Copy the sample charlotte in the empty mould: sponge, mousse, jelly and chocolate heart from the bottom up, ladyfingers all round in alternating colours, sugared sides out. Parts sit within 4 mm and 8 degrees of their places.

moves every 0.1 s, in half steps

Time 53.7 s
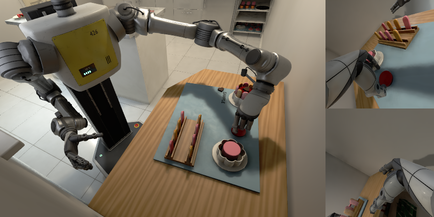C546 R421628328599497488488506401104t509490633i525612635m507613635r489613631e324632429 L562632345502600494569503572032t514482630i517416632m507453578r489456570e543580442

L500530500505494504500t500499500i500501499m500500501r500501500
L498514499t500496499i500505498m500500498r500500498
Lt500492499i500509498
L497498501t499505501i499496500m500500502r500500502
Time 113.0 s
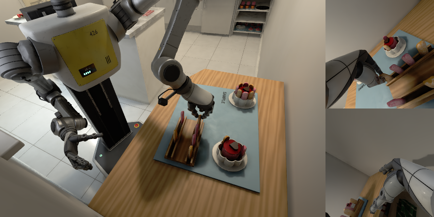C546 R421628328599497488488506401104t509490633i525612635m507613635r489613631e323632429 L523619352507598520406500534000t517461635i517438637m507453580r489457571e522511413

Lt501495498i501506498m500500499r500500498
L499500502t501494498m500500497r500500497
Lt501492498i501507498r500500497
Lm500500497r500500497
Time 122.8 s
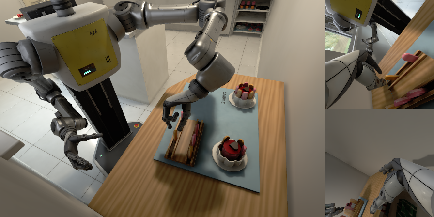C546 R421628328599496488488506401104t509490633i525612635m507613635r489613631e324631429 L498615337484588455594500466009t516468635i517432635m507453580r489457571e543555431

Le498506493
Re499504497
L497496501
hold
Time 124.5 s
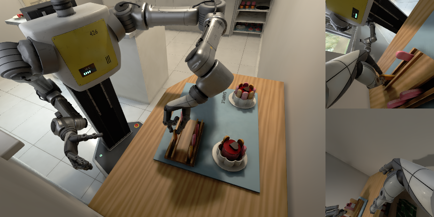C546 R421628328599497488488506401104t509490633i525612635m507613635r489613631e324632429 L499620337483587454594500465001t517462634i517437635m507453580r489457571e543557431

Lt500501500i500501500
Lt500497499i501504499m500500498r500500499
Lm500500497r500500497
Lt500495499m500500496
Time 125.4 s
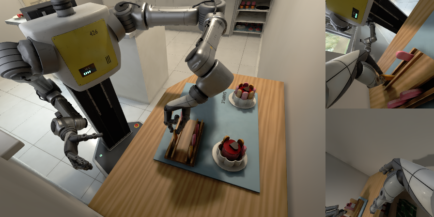C546 R421628328599497488488506401104t509490633i525612635m507613635r489613631e324632429 L499620337483587454594500465000t517461634i518438635m507453575r489456566e543557431

L497458501500494500500
L497442501500478500500
L498434499500460500500e505442538
L505438498500448500500
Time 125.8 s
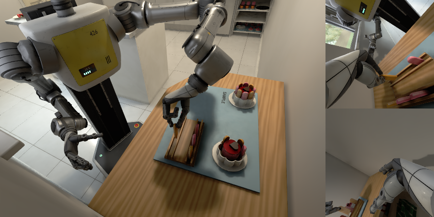C546 R421628328599497488488506401104t509490633i525612635m507613635r489613631e323632429 L499608337491588453598500482000t517461634i518438635m507453575r489455566e544549436

L511448493500446500500
L518458485498444499500
L527468480498444499500e490436520
L536478477498444499500e486432510
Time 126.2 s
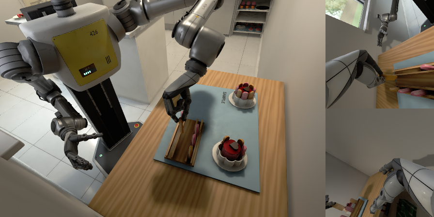C546 R421628328599497488488506401104t509490633i525612635m507613635r489613631e323632429 L503600334509588453598499518000t517461634i518438635m507453575r489455566e543535443

L543486471498442499500
L551494468498442499500
L553498466498444499500
L554498465498444499500
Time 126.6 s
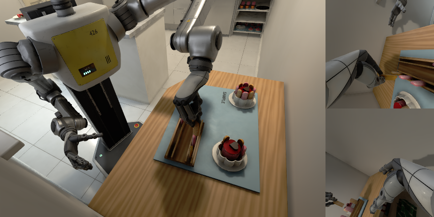C546 R421628328599496488488506401104t509490633i525612635m507613635r489613631e324632429 L514598328528588461582500558000t517461634i518438635m507453575r489455566e539524441

L555500463499444497500
L556500463499442497500
L557498462497442497500
L557498462497442497500
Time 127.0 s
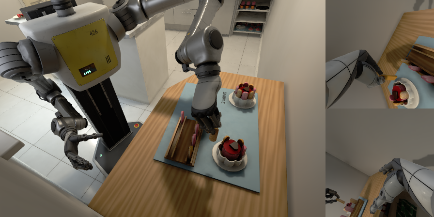C546 R421628328599497488488506401104t509490633i525612635m507613635r489613631e324632429 L528598320543588478546500589000t517461634i518438635m507453575r489455566e540531435

L557500462499442497500
L559502462499442497500
L557502462500442496500
L551508466500442496500
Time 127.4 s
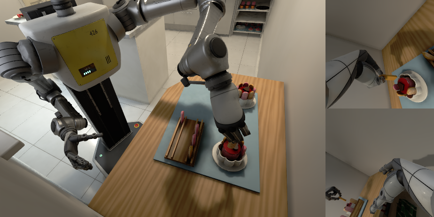C546 R421628328599497487488506401104t509490633i525612635m507613635r489613631e324632429 L541598313548587498505500600000t517461634i518438635m507453575r489455566e538536424

L543516471499442497500e473518430
L534528478501444498500e470522431
L525536484501450496500e470528433
L514540490501464496500
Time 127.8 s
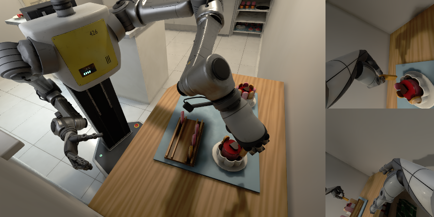C546 R421628328599497487488506401104t509490633i525612635m507613635r489613631e324632429 L549603308546587517465500594000t517461634i518438635m507453575r489455566e532541410

L505538498501478496500
L501524503501490498500
hold
hold
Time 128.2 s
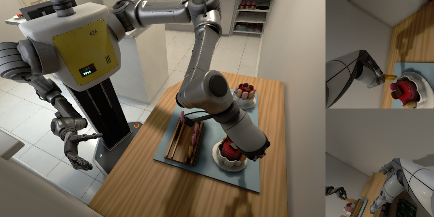C546 R421628328599497488488506401104t509490633i525612635m507613635r489613631e324632429 L550609308544587522456500590000t517461634i518438635m507453575r489455566e530544406

hold
hold
L496502511494502498500
L490506522489506496500
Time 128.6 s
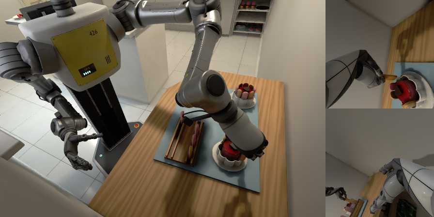C546 R421629328599496488488506401104t509490633i525612635m507613635r489613631e324632429 L549609309546587519457503590000t517461634i518438635m507453575r489455566e531545407

L490510522
L493512514500502500500
L495514507498500499500
L497518503494500498500
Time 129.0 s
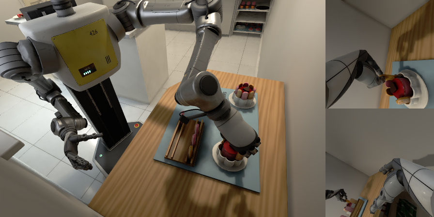C546 R421628328599497488488506401104t509490633i525612635m507613635r489613631e324632429 L548612311547587515459506591000t517461634i518438635m507453575r489455566e534547411

L499518504493500497500
L500518504493500497500
L499516502498500499500e499506497
L498512499504500501500e495498492
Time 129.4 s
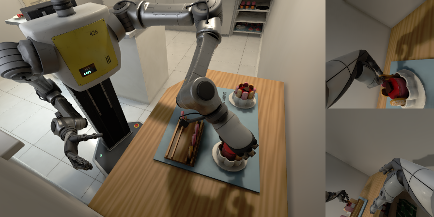C546 R421628328599497488488506401104t509490633i525612635m507613635r489613631e324632429 L548616311548587513459509591000t517461634i518438635m507453575r489455566e534550411

L498504499
L497500501502500501500
L499498502
hold
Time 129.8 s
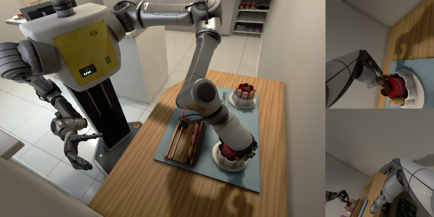C546 R421628328599497488488506401104t509490633i525612635m507613635r489613631e323632429 L548617311548587514459508591000t517461634i518438635m507453575r489455566e534550411

Lt502496499m500500499r500500499
Lt502496499
Lt502496499
Lt502496499
Lt502497499i500503499
Lt501499500i500501500
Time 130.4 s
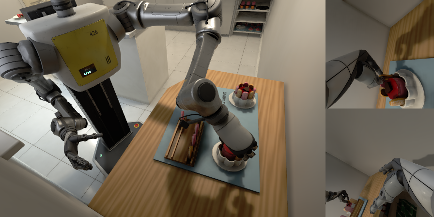C546 R421628328599497488488506401104t509490633i525612635m507613635r489613631e323632429 L548617311548587514459508591000t517461634i517438635m507453574r489455565e534550411

Lt500501500i500499500
hold
Lt500501500i500499500
Lt500501500i500499500
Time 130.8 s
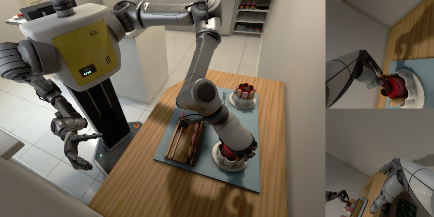C546 R421628328599497488488506401104t509490633i525612635m507613635r489613631e323632429 L548617311548587514459508591001t516462634i517436636m507453574r489455565e534550411

Lt500502500i500498500
Lm500500501r500500501
Lm500500502r500501503
Li499499500m500500502r500501504
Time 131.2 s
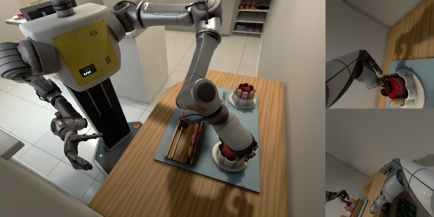C546 R421628328599497488488506401104t509490633i525612635m507613635r489613631e323632429 L548617311548587514459508591004t516464634i518435636m507453575r489456567e534550411

Lm500500502r500501504
Lm500500502r500500503
Lm500500502
Lm499500502
Lm499500502
